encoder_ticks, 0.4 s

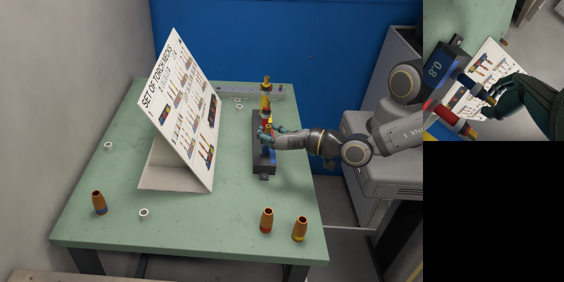R joints 67 -55 115 136 -73 35 75, 419 89 124, 43 -88 -18, 90 44 0, 27, tips 13 19 105, 20 59 105, 6 59 105. Torso joints 568. Base. Camera 515 742 627, 6 -76 -64, -100 -7 0
2808,1417,3354,3593,1216,2448,2901,27,13,19,105,20,59,105,6,59,105,568,0,0,2048

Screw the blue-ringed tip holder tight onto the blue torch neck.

2808,1417,3352,3593,1215,2447,2901,17,13,24,105,20,55,105,6,54,105,568,0,0,2048
